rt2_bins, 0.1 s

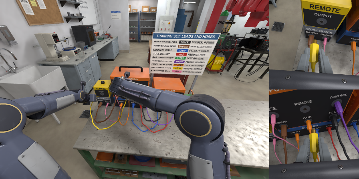R 566 102 279, 69 -7 -72, -11 -99 -1, 17. L 569 366 203, 69 6 -72, 9 -100 0, 17. Base. Camera 59 10 690, 80 8 -59, 10 -100 0

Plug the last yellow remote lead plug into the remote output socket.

0 138 131 119 127 127 133 255 137 126 118 128 128 124 255 128 128 128
